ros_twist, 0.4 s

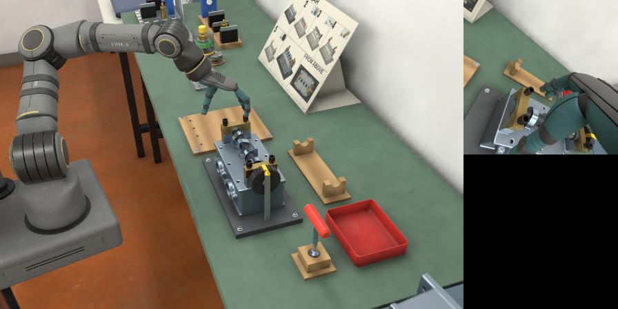R 486 -31 176, -1 -1 -100, 86 -51 0, 81, tips 13 -11 103, 20 89 104, 5 90 105. Base. Camera 54 -957 784, 35 73 -59, 89 -46 -4

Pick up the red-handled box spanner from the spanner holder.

twist: {linear: {x: 0.000, y: -0.019, z: 0.011}, angular: {x: 0.00, y: -0.03, z: 0.01}}
gripper: {position: 0.081}
thumb: {thumb_x: 0.000, thumb_y: 0.012, thumb_z: 0.001}
index: {index_x: 0.001, index_y: -0.017, index_z: 0.004}
middle: {middle_x: 0.000, middle_y: -0.012, middle_z: 0.000}
cmd_vel: {linear: {x: 0.000, y: 0.000}, angular: {z: 0.000}}
